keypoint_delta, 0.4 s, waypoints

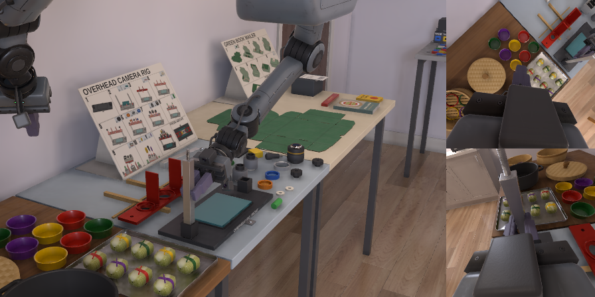R -76 577 1230, -47 31 -83, -87 0 49, 19. L -372 362 1069, -6 83 56, 99 0 11, 0. Base. Camera 1480, 0 35 93, 100 0 0

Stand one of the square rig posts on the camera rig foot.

R500519499491500506509500496 L500500500504500500495500499 B500500500
